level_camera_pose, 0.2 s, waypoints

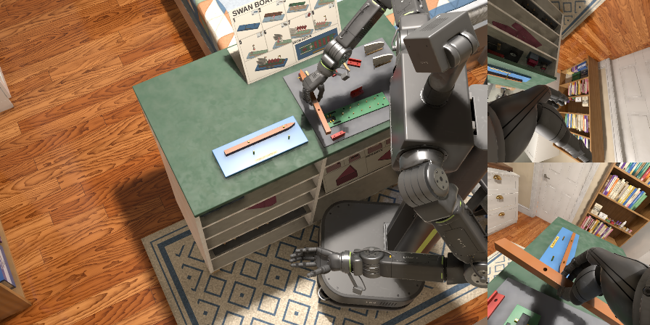R 198 1735 1101, 9 96 -25, -95 1 -31, 13, tips 13 24 104, 20 50 105, 5 50 105, -8 36 47, -18 35 43. L 121 1644 471, -91 -28 -31, 41 -72 -56, 81, tips 13 10 103, 18 -89 104, 3 -90 105, -11 -90 102, -24 -88 86. Base. Camera 1866, -2 90 44, 100 3 0
R550934525509596475405501469013t500500500i500500500m500500500r500500500l500500500 L530911368409472469541428444081t500500500i500500500m500500500r500500500l500500500 B500500500

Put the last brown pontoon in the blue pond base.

R543934521503597474401500489000t501513496i499494498m500494498r500499500l500499501
